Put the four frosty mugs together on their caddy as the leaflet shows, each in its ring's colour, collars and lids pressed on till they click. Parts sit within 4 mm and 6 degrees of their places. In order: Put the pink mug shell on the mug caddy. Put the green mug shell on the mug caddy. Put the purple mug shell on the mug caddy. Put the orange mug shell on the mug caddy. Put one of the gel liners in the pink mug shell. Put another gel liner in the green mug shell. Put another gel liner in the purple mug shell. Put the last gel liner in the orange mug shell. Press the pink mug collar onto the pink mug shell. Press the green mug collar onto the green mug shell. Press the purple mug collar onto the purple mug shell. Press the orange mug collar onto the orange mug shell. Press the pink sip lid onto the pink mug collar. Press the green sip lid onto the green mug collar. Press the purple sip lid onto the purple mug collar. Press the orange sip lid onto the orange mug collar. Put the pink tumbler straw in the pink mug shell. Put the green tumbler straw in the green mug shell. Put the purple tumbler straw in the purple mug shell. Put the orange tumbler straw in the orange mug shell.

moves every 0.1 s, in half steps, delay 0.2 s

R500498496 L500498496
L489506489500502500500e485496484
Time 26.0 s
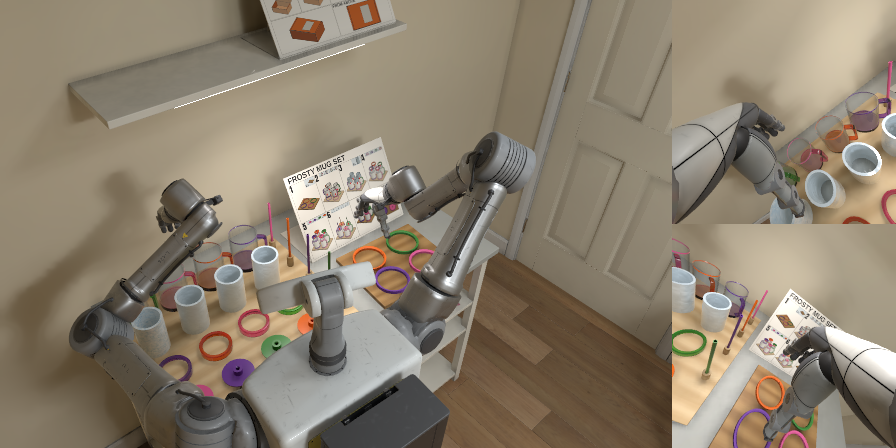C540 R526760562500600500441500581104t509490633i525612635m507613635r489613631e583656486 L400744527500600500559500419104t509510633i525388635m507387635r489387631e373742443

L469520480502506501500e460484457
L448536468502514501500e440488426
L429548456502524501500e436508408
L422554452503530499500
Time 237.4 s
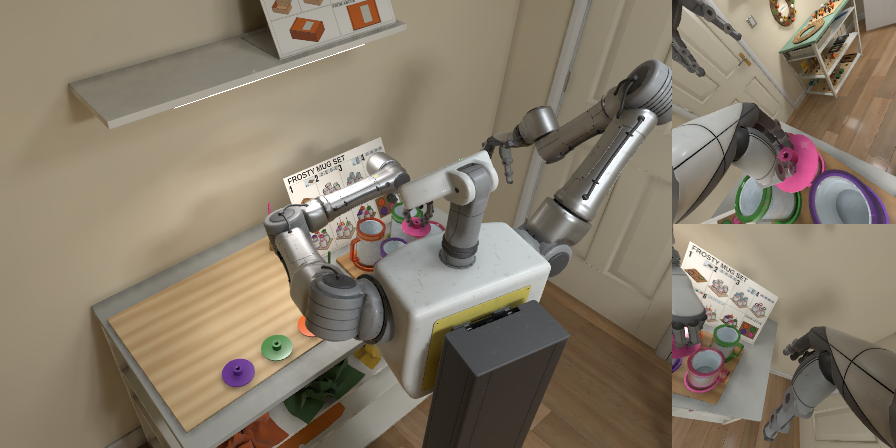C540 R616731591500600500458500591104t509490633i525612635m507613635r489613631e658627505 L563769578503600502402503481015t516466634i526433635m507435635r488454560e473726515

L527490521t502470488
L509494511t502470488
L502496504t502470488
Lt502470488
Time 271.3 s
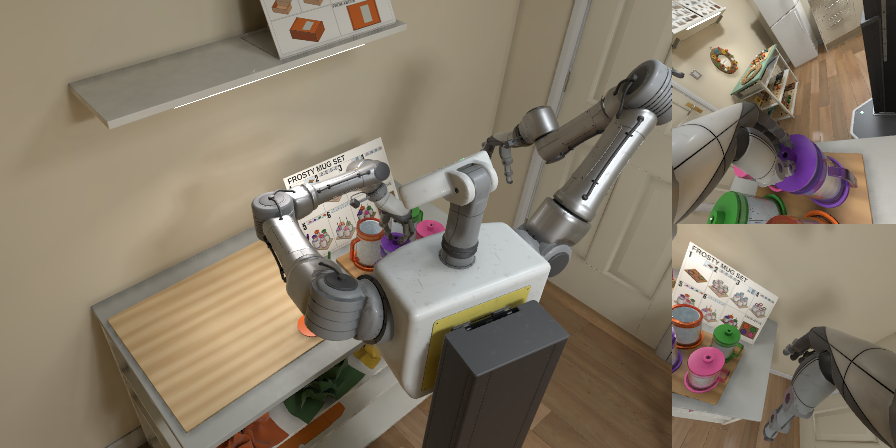C540 R616731591500600500458500591104t509490633i525612635m507613635r489613631e658627505 L545779566504600501406504534015t516464633i526433635m507432635r489453560e462716514

L500522497t499473489e509510501
L500522497t499473489i497515494e509508501
L498522496t499473489
L498520496t503472488i497513495
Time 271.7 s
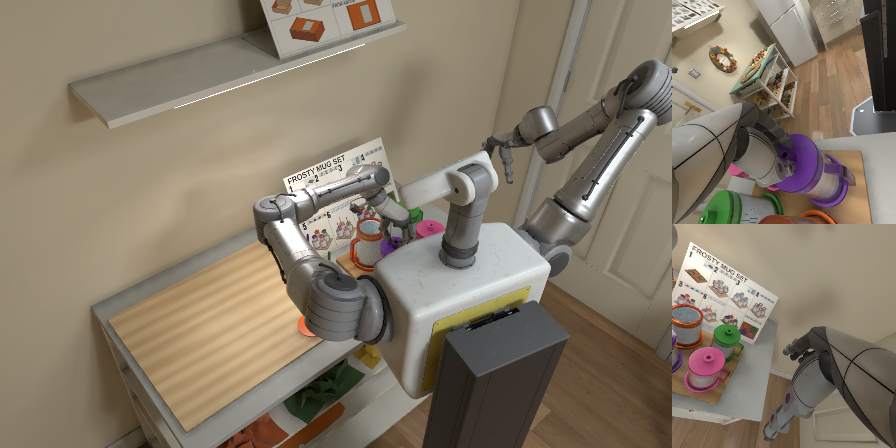C540 R616731591500600500458500591104t509490633i525612635m507613635r489613631e658627505 L545782567505600502406504534015t516464633i526433635m507432634r489453560e463718513

Lt503472488
Lt503472488
L498520496t503472489
L498512496t503472489
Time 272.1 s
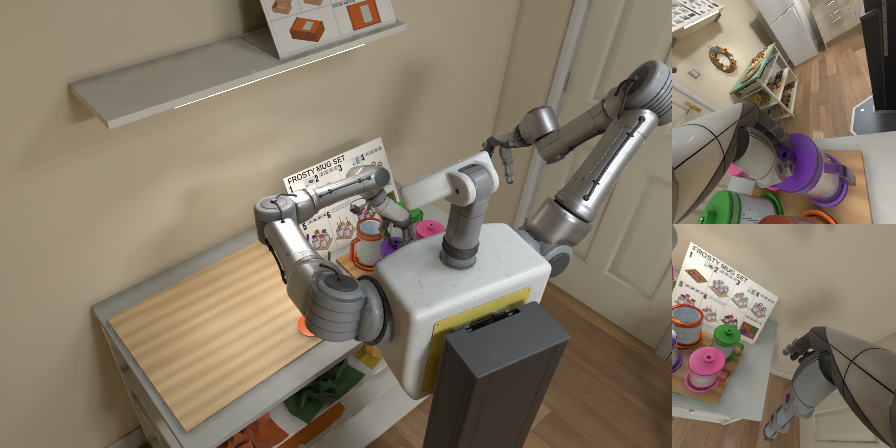C540 R616731591500600500458500591104t509490633i525612635m507613635r489613631e658627505 L545782567505600502406504534015t516464633i526433634m506432634r489453560e463718514

L498498496t503472489
L498492496t501485495i499507498m500507497
Lt500500499i500501500m500501500
Lt500501500i500499500m500500499
Lm500499500
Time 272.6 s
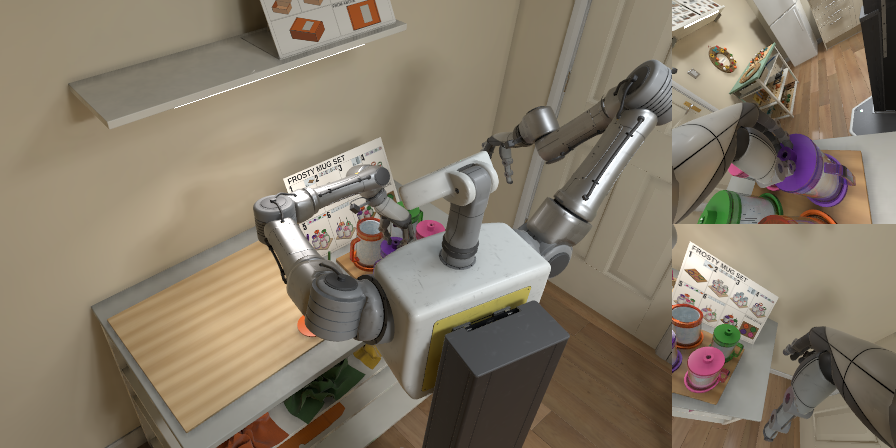C540 R616731591500600500458500591104t509490633i525612635m507613635r489613631e657627505 L545782567504600501406504534016t516464633i526432635m506432635r489453560e463717513

Lt500499500i500499500
Lt500500499i500499500m500499500
Lt499504500i500495500m500495500
Lt499508500i499493500m500494500r500502505
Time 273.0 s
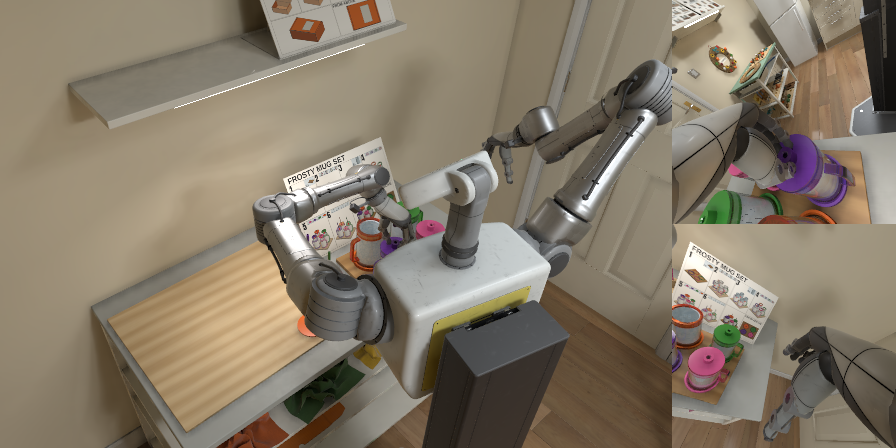C540 R616731591500600500458500591104t509490633i525612635m507613635r489613631e658627505 L545782566504600501406504534020t516466633i527431635m506430635r489453560e463717513

Lt499507501m501493500
Li499498500m500498500r500501506
L498484496r500501506
L495462494r500501505
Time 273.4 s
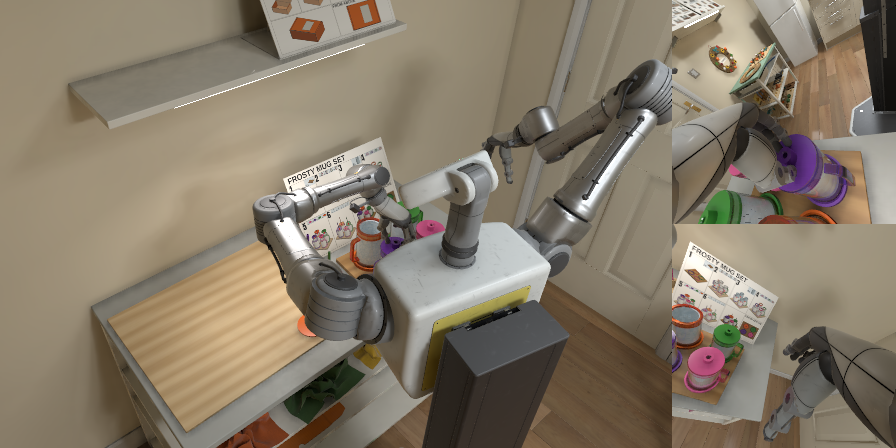C540 R616731591500600500458500591104t509490633i525612635m507613635r489613631e658627505 L545782566504600501406504534033t515473634i526424635m507423635r489455565e463717513

L481452485500498500500t499505500i500496500m500496500r500501504
L463460472500496500500t499506500i500494500m500495500e455476483
L444478458500494500500e437482471
L424498444498490499500e418496453
